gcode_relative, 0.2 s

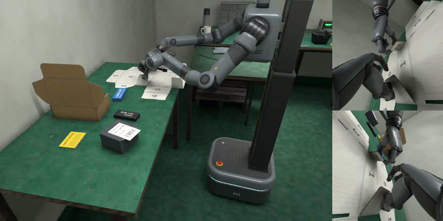R 719 -52 56, 50 14 -85, 27 91 31, 20, tips 17 21 107, 26 72 108, 6 44 72, -13 40 64. L 705 81 54, 52 -5 -85, -44 84 -31, 19, tips 17 -21 107, 26 -70 108, 6 -44 71, -13 -40 63. Base. Camera 123 1356 662, 27 -80 -54, -95 -30 -2

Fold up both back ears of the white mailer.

T1 G91 G1 X-2.0 Y10.4 Z-16.8 A5.7 B-1.5 C0.0 S17.0
T1 M100 (middle) 0.0 0.0 -1.1
T1 M100 (ring) 0.0 0.0 -1.1
T2 G91 G1 X-0.4 Y-11.0 Z-17.4 A-5.4 B-2.8 C0.1 S16.2
T2 M100 (middle) 0.0 0.0 -1.1
T2 M100 (ring) 0.0 0.0 -1.2
